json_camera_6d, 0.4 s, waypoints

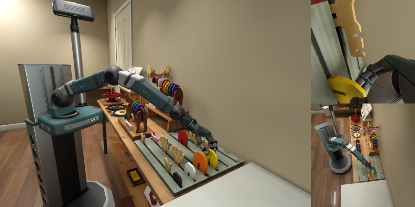R 255 223 700, 29 89 -36, 88 -10 47, 24, tips 15 27 124, 24 66 125, 7 66 125. Base. Camera 1254, 3 -96 -26
{"arm": {"position": [0.255, 0.223, 0.700], "rotation": [-0.379, 0.452, 0.808, 0.880, -0.096, 0.466], "gripper": 0.024, "thumb": [0.015, 0.027, 0.124], "index": [0.024, 0.066, 0.125], "middle": [0.007, 0.066, 0.125]}, "base": [0.000, 0.000, 0.000]}

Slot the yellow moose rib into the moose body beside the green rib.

{"arm": {"position": [0.255, 0.223, 0.700], "rotation": [-0.380, 0.451, 0.807, 0.879, -0.097, 0.468], "gripper": 0.012, "thumb": [0.016, 0.033, 0.124], "index": [0.024, 0.059, 0.125], "middle": [0.007, 0.058, 0.125]}, "base": [0.000, 0.000, 0.000]}
